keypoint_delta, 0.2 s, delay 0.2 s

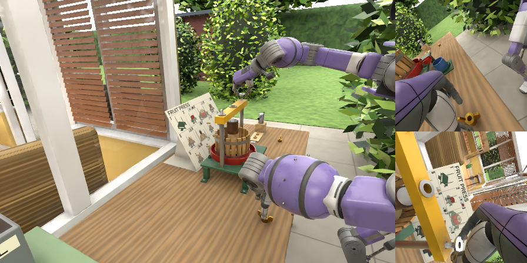R 187 210 974, 12 82 55, -97 -1 23, 13, tips 15 27 124, 15 66 126, 7 45 63, -10 43 56. L 190 484 551, 1 100 0, -44 1 -90, 28, tips 15 -17 124, 15 -76 125, 6 -43 75, -10 -41 66. Base. Camera 529, -2 37 93, 100 4 0

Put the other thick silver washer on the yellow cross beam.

R501510501487499502513500496t501509498i501492498r500500500 L501529500496500495500501503t500500501m500501500r500500500 B500500500
